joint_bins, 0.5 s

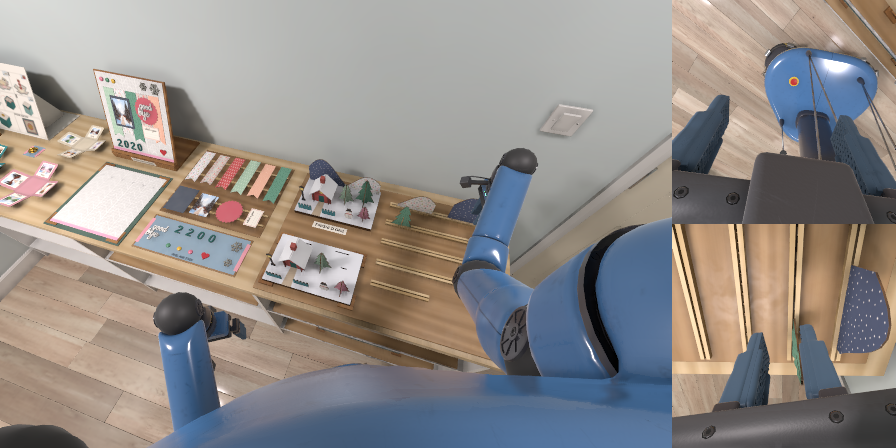R joints 40 28 79 0 -108 68, 476 -548 186, 0 1 -100, 95 -31 0, 30. L joints 5 -20 132 0 -112 -4, 299 232 156, 0 -1 -100, 0 -100 1, 94. Torso joints 786. Base. Camera 98 -16 898, 53 -12 -84, -22 -98 0

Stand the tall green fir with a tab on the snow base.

148 152 80 128 153 143 80 128 128 128 128 128 128 255 128 128 128 128
